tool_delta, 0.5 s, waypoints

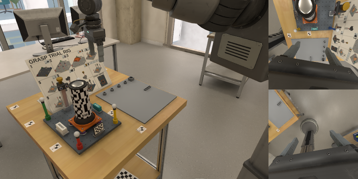R 487 113 906, 0 100 0, 88 0 47, 110. L -169 286 749, 0 100 0, -55 0 83, 87. Base. Camera 601, -1 53 85, 100 1 0

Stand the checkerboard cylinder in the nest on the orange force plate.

R499499499 L491505499500500500500 B500500500
